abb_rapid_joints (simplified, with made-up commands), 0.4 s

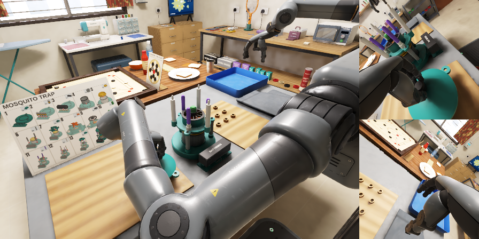R joints 85 102 -76 107 -89 59 -151, 549 -301 303, 0 0 -100, 100 0 0, 80, tips 17 -1 124, 28 95 125, 6 95 125, -13 40 67. L joints -1 75 0 110 108 -78 -64, 448 360 103, 0 0 -100, -15 99 0, 22, tips 16 -27 123, 25 -65 125, 6 -65 125, -14 -60 121. Torso joints 604. Base. Camera -22 574 598, 68 -48 -55, -60 -80 -4
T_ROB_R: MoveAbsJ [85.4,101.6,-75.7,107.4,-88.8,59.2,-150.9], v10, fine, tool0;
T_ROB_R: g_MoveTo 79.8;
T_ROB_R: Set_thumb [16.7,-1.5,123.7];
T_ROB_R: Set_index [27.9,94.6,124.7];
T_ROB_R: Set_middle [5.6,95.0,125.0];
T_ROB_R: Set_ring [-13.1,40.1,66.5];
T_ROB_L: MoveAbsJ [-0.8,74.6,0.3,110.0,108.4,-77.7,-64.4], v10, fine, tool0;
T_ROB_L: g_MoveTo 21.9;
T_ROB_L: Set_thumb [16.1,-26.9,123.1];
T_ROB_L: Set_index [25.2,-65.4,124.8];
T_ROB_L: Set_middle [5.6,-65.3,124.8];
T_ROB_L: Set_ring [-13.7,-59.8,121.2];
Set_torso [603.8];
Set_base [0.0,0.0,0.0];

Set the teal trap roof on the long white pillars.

T_ROB_R: MoveAbsJ [85.4,101.6,-75.6,107.4,-88.7,59.3,-151.0], v10, fine, tool0;
T_ROB_R: g_MoveTo 79.9;
T_ROB_R: Set_thumb [16.9,-1.6,123.7];
T_ROB_R: Set_index [27.8,94.6,124.7];
T_ROB_R: Set_middle [5.6,95.2,125.0];
T_ROB_R: Set_ring [-13.3,40.3,66.6];
T_ROB_L: MoveAbsJ [3.0,81.3,8.7,112.3,117.7,-83.7,-56.7], v300, fine, tool0;
T_ROB_L: g_MoveTo 6.3;
T_ROB_L: Set_thumb [19.9,-50.9,115.1];
T_ROB_L: Set_index [24.2,-49.2,119.7];
T_ROB_L: Set_middle [5.6,-56.0,121.7];
T_ROB_L: Set_ring [-13.8,-58.4,121.1];
